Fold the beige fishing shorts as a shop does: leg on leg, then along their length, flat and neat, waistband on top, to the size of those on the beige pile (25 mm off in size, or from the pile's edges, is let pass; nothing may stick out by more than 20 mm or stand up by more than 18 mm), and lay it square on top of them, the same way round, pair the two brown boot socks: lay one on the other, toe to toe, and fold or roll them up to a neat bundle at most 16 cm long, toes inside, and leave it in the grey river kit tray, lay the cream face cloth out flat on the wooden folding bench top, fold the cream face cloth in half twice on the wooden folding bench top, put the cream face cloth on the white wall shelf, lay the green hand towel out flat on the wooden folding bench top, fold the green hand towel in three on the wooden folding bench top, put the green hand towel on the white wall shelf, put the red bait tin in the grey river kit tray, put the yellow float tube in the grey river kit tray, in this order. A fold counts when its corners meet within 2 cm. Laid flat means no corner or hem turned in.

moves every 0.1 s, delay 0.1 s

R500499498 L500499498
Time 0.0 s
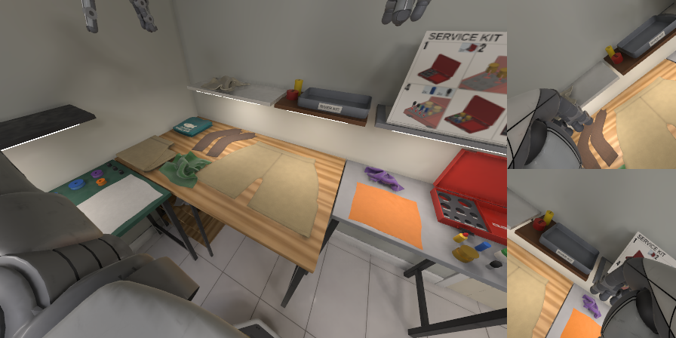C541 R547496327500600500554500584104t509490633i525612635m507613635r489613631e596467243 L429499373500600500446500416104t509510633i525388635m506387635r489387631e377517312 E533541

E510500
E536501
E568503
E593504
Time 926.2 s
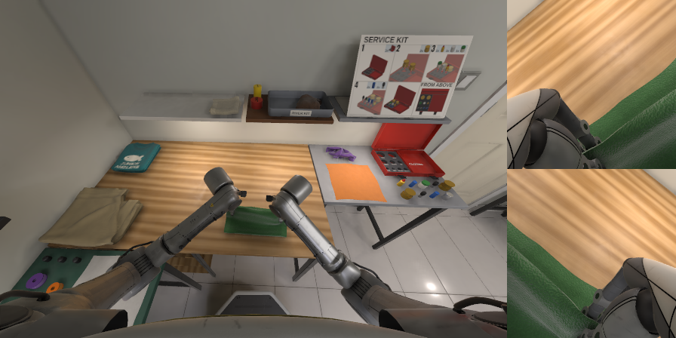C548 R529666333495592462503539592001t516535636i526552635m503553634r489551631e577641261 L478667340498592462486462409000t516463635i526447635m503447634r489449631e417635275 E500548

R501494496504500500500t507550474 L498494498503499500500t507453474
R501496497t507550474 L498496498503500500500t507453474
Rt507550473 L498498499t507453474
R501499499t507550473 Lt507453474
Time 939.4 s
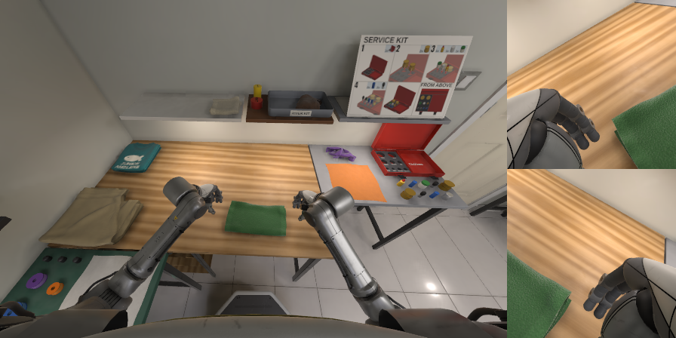C548 R547662336483597485497515599045t514520634i525581635m507581635r489582632e586642243 L460662343515597483483485403045t514480634i525419635m506419635r489418631e405637256 E500548

R484499500503502494500 L516498496504497506500
R484499498510499497500 L514499495511499503500
R485499495514498498500 L513500493514501501500
R486500494515498498500 L513500492514501500500
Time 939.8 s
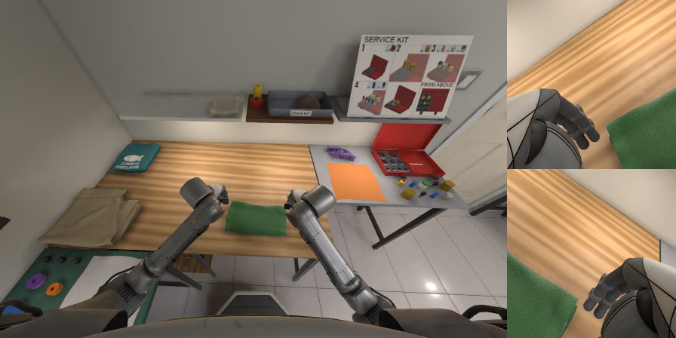C548 R540661336492599489502512599045t514520634i525581635m507581635r489582632e580643245 L467661343506599488490489401045t514480634i525419635m506419635r489418631e411639257 E500548

R486502494515498498500 L512502492514501500500
R487503494514498498500 L511503493515500500500
R488503493514498499500 L511504492515500500500
R488504492515498499500 L510504491515500500500
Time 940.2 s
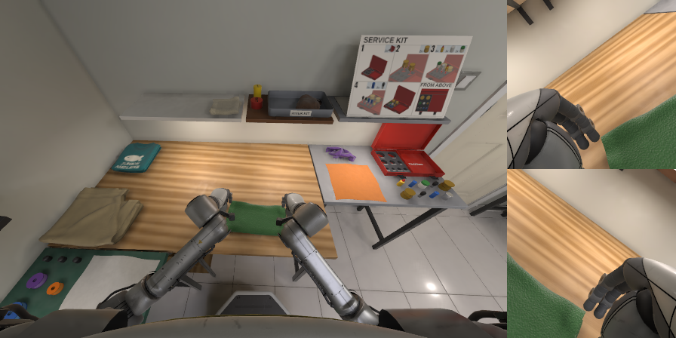C548 R534662336496599510500490600045t514520634i525581635m507581635r489582632e579644235 L472662341505599509489510401045t514480634i525419635m506419635r489418631e413642248 E500548

R489505491515498499500 L509505490515501500500
R490505490514498498500 L508505490514501500500
R492505492511498499500 L506505491511500500500
R494504494508499499500 L503504494508500500500
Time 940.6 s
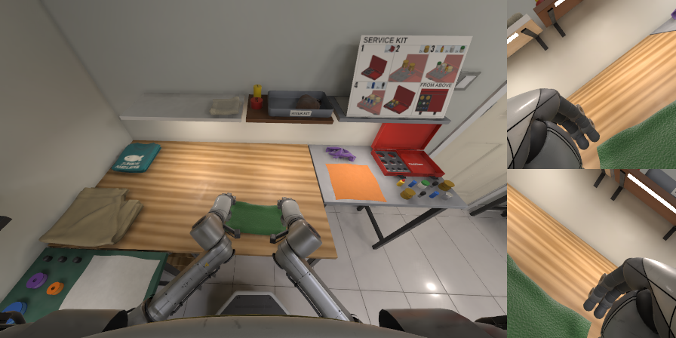C548 R530663333498595530496470595045t514520634i525581635m507581635r489582632e577644223 L476663339505595530488530405045t514480634i525419635m506419635r489418631e415643235 E500548

R497503497505499500500 L502503497505500500500
hold
hold
hold
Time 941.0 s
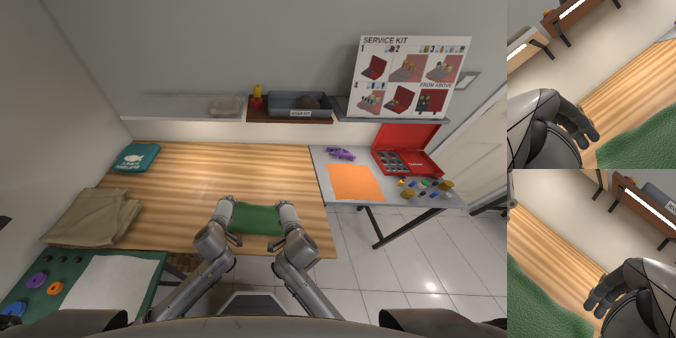C548 R528664333498593537495463593045t514520634i525581635m507581635r489582632e576643218 L477665338505593537488538408045t514480634i525419635m506419635r489418631e416643230 E500548

Le493499504
Le480495515
Le468491527
Le463487534
